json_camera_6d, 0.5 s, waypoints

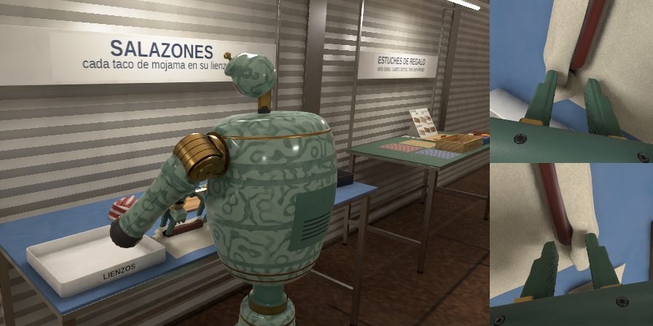R -167 212 1614, -34 78 53, -62 -61 50, 30. L -289 239 1499, -35 78 52, 62 61 -50, 30. Base. Camera 643, 2 -97 -24
{"right": {"position": [-0.167, 0.212, 1.614], "rotation": [-0.711, 0.156, -0.686, -0.617, -0.605, 0.502], "gripper": 0.030}, "left": {"position": [-0.289, 0.239, 1.499], "rotation": [0.708, -0.149, 0.690, 0.615, 0.610, -0.499], "gripper": 0.030}, "base": [0.000, 0.000, 0.000]}

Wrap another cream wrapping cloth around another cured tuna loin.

{"right": {"position": [-0.150, 0.221, 1.599], "rotation": [-0.711, 0.157, -0.685, -0.617, -0.605, 0.503], "gripper": 0.034}, "left": {"position": [-0.272, 0.248, 1.483], "rotation": [0.708, -0.147, 0.691, 0.615, 0.610, -0.500], "gripper": 0.034}, "base": [0.000, 0.000, 0.000]}
